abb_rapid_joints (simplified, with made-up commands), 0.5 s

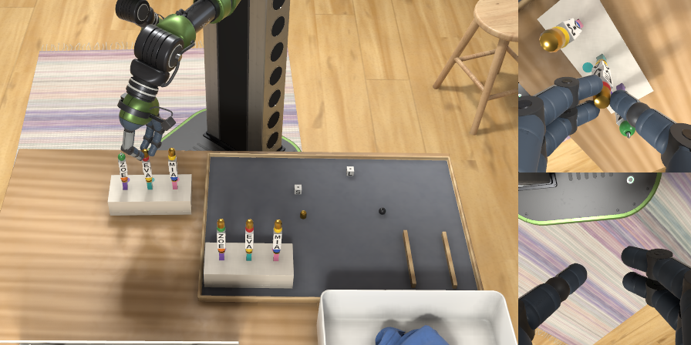R joints -20 -12 37 14 -63 10, 73 -199 641, 0 -1 -100, 100 0 0, 27, tips 0 -23 145, 12 22 147, -12 22 147. L joints 12 13 84 8 -57 168, 605 321 987, 0 0 -100, 100 3 0, 6, tips 0 13 146, 12 -10 147, -12 -11 147. Torso joints 819. Base. Camera 1330 1181 2102, -54 -42 -73, -63 78 2
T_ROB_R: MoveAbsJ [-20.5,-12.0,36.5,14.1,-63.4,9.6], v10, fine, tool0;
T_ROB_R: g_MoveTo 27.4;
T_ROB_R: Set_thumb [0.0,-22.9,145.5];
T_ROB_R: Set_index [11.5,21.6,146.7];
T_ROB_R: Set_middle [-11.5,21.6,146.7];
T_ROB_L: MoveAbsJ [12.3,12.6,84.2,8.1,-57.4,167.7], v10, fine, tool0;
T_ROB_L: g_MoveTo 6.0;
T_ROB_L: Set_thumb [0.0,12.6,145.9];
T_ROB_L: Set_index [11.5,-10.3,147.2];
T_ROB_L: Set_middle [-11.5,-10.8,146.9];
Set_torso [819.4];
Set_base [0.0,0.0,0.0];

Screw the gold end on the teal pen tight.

T_ROB_R: g_MoveTo 27.2;
T_ROB_R: Set_thumb [0.0,-23.1,145.6];
T_ROB_R: Set_index [11.5,21.2,147.1];
T_ROB_R: Set_middle [-11.5,21.2,147.1];
T_ROB_L: MoveAbsJ [12.3,12.6,84.2,8.3,-57.6,167.4], v10, fine, tool0;
T_ROB_L: g_MoveTo 0.3;
T_ROB_L: Set_thumb [0.0,2.8,142.3];
T_ROB_L: Set_index [11.5,-2.9,144.3];
T_ROB_L: Set_middle [-11.5,-4.8,144.3];
Set_base [0.0,0.1,0.0];
